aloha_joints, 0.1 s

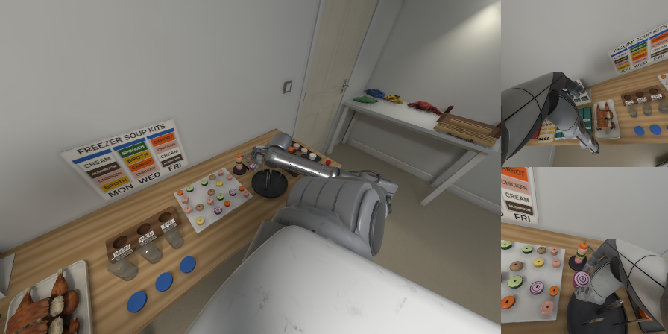R joints -29 53 19 119 39 -57 57, 406 -623 183, 20 22 -95, 75 -66 0, 21, tips 14 25 134, 16 76 135, 7 48 68, -11 47 60. L joints 112 67 -61 113 -87 97 -107, 473 118 636, 0 0 -100, -100 0 0, 104, tips 9 10 133, 25 -112 135, 6 -113 135, -11 -113 131. Torso joints 920. Base. Head -59 43. Camera 96 -73 764, 37 -63 -68, -86 -51 0
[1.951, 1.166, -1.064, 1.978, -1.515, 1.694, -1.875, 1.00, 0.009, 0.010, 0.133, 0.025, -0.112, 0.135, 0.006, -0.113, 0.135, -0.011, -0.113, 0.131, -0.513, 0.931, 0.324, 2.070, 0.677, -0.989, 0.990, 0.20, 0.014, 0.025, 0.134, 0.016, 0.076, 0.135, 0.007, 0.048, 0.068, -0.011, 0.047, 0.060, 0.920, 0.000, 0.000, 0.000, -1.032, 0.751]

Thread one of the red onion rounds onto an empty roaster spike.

[1.951, 1.166, -1.065, 1.978, -1.516, 1.694, -1.876, 1.00, 0.009, 0.010, 0.133, 0.025, -0.112, 0.135, 0.006, -0.113, 0.135, -0.011, -0.113, 0.131, -0.619, 0.939, 0.433, 2.050, 0.760, -0.945, 0.942, 0.06, 0.014, 0.036, 0.132, 0.018, 0.064, 0.134, 0.007, 0.048, 0.068, -0.011, 0.047, 0.060, 0.920, 0.000, 0.000, 0.000, -1.032, 0.751]
